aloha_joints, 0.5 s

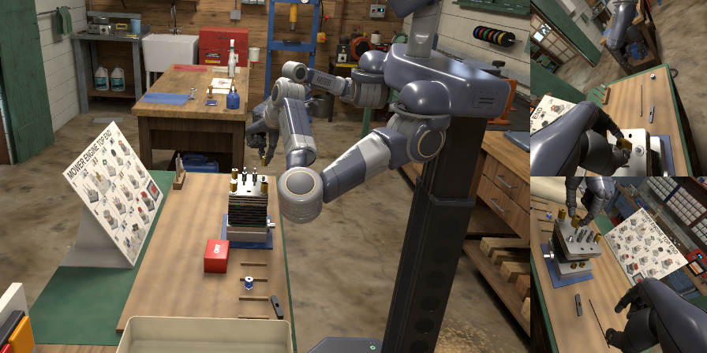R joints 90 77 -77 120 89 -70 -6, 391 -272 225, 0 0 -100, 83 56 0, 15, tips 15 26 125, 16 68 126, 6 44 74, -10 40 66, -22 39 60. L joints 20 72 -66 109 66 -83 19, 402 -45 245, 0 0 -100, -50 87 0, 6, tips 15 -32 124, 16 -59 125, 7 -45 63, -10 -42 56, -22 -42 51. Torso joints 643. Base. Camera 456 1158 722, -4 -91 -41, -100 2 6
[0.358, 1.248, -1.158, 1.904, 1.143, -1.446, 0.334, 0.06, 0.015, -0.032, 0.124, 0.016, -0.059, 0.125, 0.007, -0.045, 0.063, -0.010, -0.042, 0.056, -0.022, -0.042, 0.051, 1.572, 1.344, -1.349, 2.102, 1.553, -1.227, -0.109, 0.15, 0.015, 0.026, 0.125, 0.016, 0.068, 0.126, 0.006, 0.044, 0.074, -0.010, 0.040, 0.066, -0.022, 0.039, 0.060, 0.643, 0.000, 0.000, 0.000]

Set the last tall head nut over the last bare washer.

[0.370, 1.210, -1.190, 1.912, 1.106, -1.422, 0.325, 0.00, 0.016, -0.046, 0.119, 0.018, -0.046, 0.120, 0.007, -0.045, 0.063, -0.011, -0.043, 0.056, -0.021, -0.042, 0.051, 1.572, 1.344, -1.349, 2.102, 1.553, -1.227, -0.110, 0.16, 0.015, 0.026, 0.125, 0.015, 0.068, 0.126, 0.006, 0.044, 0.074, -0.010, 0.040, 0.066, -0.021, 0.039, 0.060, 0.643, 0.000, 0.000, 0.000]
